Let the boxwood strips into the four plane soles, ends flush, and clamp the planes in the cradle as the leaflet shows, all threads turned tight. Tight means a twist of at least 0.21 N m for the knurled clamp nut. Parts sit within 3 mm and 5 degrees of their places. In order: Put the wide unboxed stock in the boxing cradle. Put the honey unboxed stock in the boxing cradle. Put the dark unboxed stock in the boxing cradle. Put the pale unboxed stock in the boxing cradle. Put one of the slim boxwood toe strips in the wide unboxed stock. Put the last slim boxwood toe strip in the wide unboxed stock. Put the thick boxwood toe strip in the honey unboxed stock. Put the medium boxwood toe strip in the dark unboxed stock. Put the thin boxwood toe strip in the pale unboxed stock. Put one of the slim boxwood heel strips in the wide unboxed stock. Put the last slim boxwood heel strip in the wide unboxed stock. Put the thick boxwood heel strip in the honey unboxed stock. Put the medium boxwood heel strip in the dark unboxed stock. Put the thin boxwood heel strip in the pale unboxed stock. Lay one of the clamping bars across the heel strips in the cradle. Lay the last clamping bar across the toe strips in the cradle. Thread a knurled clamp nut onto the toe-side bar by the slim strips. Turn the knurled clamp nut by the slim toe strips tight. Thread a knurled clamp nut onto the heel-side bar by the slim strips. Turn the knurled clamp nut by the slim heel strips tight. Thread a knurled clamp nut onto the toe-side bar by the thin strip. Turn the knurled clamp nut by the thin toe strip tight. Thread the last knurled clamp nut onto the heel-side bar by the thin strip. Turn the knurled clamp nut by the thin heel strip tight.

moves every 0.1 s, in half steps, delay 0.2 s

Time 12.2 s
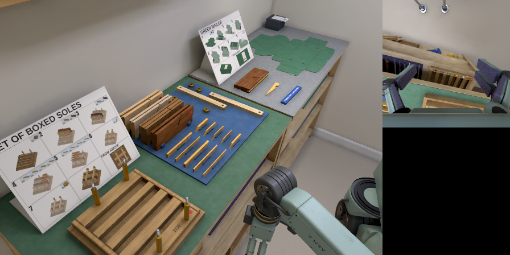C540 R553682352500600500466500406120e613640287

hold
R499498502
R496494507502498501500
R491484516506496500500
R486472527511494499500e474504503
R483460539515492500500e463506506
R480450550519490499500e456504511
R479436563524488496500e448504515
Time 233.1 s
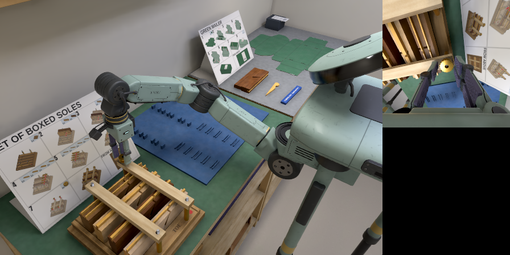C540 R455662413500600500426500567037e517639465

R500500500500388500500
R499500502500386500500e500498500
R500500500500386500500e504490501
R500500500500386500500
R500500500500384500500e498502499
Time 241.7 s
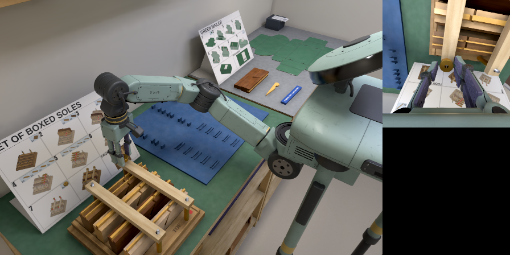C540 R454662413500600500463500407037e518638465

R500498500500500500481
hold
hold
hold
hold
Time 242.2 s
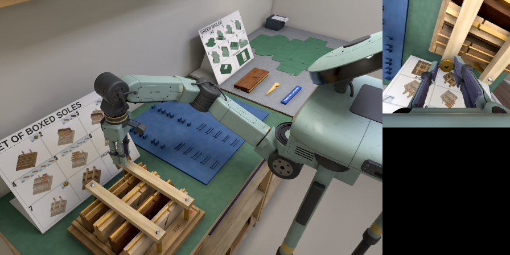C540 R454662413500600500476500403032e518638465

hold
R500500500500504500500
R500500500500538500500
R500500500500582500500
R500500500500608500500
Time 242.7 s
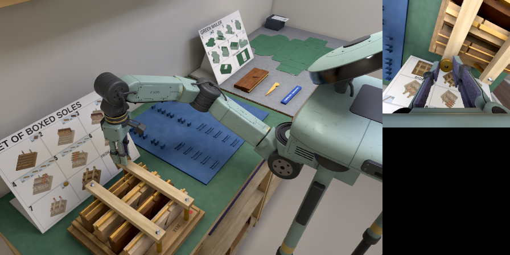C540 R454662413500600500475500403028e518638465

R500500500500614500500
R500500500500612500500
R500500500502612501500
R500502500502614501500
R500502500500616500500
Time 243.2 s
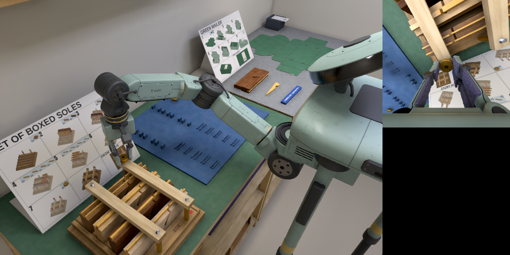C540 R454662413500600500408500460028e520634465

R500502500500616500500
R500502500500616500500
R500502500500614500500e502496499
R500500500500616500500
R500500500502614501500e496504499
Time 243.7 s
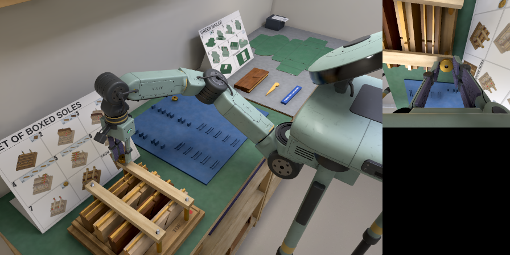C540 R454662413500600500419500558028e523628465

R500500500502614501500
R500500500500614500500e498502499
R500500500500616500500e496506501
R500500500500616500500
R500500500500614500500e498504501
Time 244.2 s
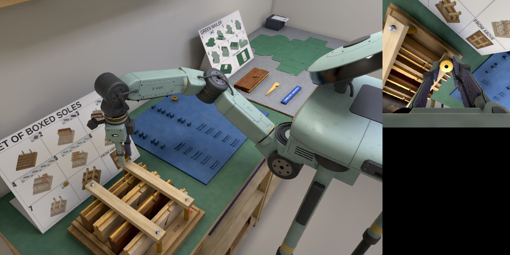C540 R454662412500600500509500600028e523628464

R500500500500592500500
R500500500500568500500
R500500500500552500500
R500500500500550500500e498502499
R500500500500550500500e491514502
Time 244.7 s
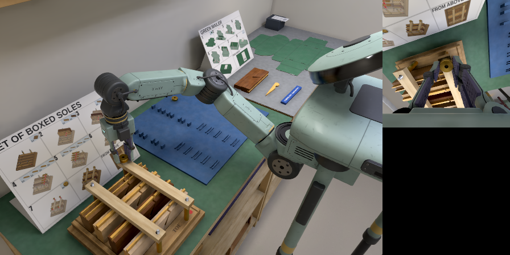C540 R454662413500600500583500556028e523628464

R500502500500550500500
R500502500500540500500
R500500500500526500500
R500500500500498500500
hold
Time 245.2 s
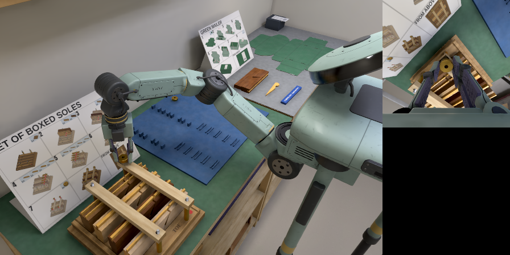C540 R454662413500600500598500517029e523629464

hold
hold
hold
R500500500500498500516
hold
hold
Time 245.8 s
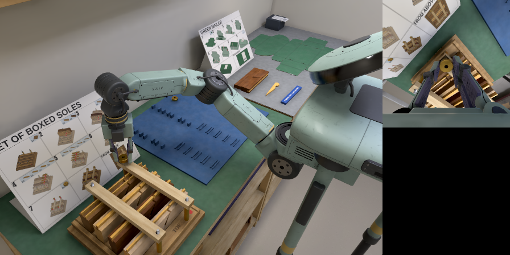C540 R454662413500600500598500518028e523629465

hold
hold
hold
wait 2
R500478500
R500456506500498500500
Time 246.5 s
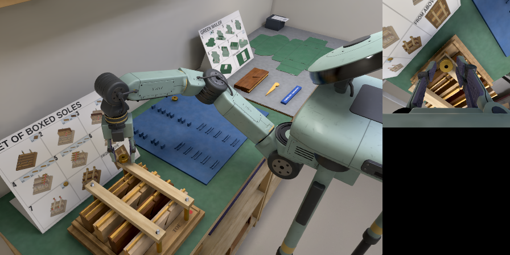C540 R454662413500600500598500519045e523629465

R509452536500488500500
R516468569500476500500
R521492595500468500500
R525512604500464500500
R526524607501462498500
